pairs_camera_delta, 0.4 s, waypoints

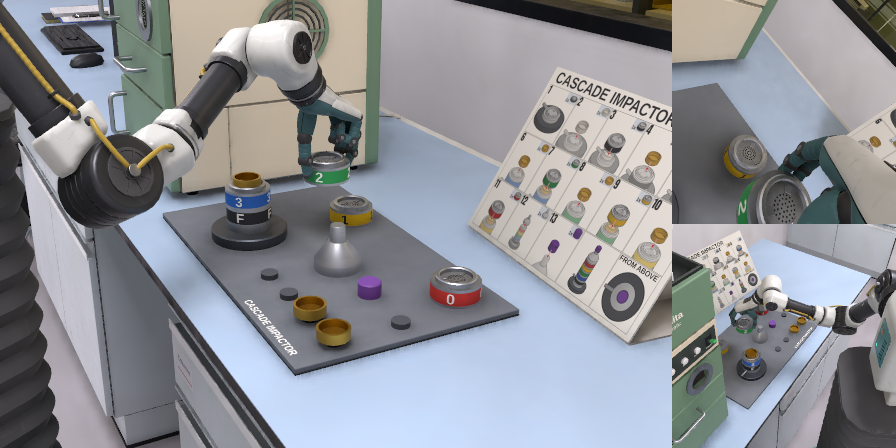R -16 -94 1333, 0 92 40, 66 -30 69, 64, tips 15 8 124, 24 87 125, 6 88 125, -10 42 57, -22 42 52. Base. Camera 581, 0 -92 -39

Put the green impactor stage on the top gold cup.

position x=-94 y=-20 z=+23 rotation rx=+0.1 ry=-0.5 rz=-0.1 grip=-15 thumb thumb_x=+1 thumb_y=+28 thumb_z=-4 index index_x=-1 index_y=-13 index_z=-1 middle middle_x=+0 middle_y=-15 middle_z=-3 ring ring_x=+0 ring_y=+0 ring_z=+0 little little_x=+0 little_y=+1 little_z=-1 | base forward=+0 left=+0 turn_left=+0.0
